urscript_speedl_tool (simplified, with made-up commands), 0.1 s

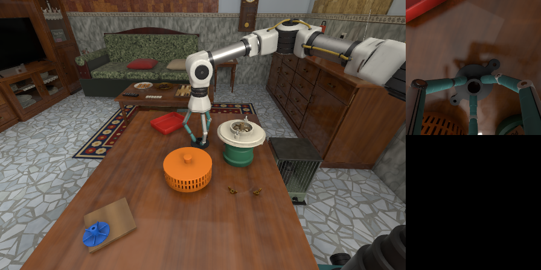R -11 452 632, 0 100 0, 98 0 -17, 30, tips 0 -20 199, 19 11 199, -19 11 198. Base. Camera 470, 0 56 83, 100 0 0

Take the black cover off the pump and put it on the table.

speedl(in_tool([0.000, 0.000, 0.000, 0.00, 0.00, 0.00]), a=5)
rq_move(208)
set_thumb([0.000, -0.020, 0.001])
set_index([0.017, 0.017, 0.002])
set_middle([0.000, 0.000, 0.000])
set_base([0.000, 0.000, 0.00])
